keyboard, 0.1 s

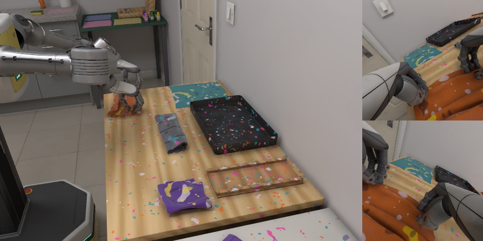R -234 608 1200, 3 99 16, 100 -5 8, 12, tips 17 38 134, 25 65 135, 6 68 135, -12 64 131. L -245 589 1352, 8 98 -16, -99 6 -12, 0, tips 18 -48 132, 25 -59 135, 6 -59 135, -11 -56 131. Base. Camera 1427, -2 49 87, 100 4 0

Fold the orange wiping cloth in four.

R> x12 thumb 0 1 0
